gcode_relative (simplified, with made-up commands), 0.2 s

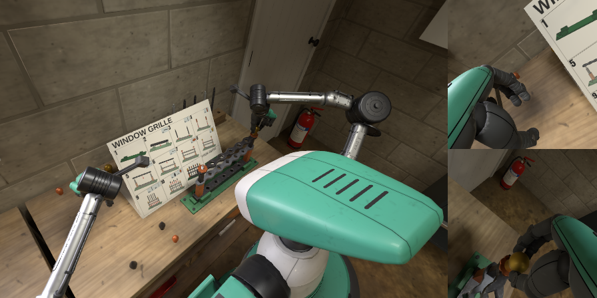R 436 -335 224, 0 2 -100, 9 -100 -2, 20, tips 15 29 124, 24 65 125, 6 64 125, -10 43 56, -22 42 51. L 523 235 213, 1 -2 -100, -100 1 -1, 39, tips 15 -20 124, 24 -74 126, 7 -74 125, -10 -40 66, -21 -39 59. Base. Camera 98 321 815, 41 -57 -71, -71 -69 15

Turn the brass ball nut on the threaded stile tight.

T1 G91 G1 X0.0 Y0.0 Z0.0 A-0.3 B0.6 C-21.8 S5.1
T1 M100 (thumb) -0.4 -1.6 0.9
T2 G91 G1 X0.0 Y0.0 Z0.0 A0.0 B0.0 C0.0 S39.5
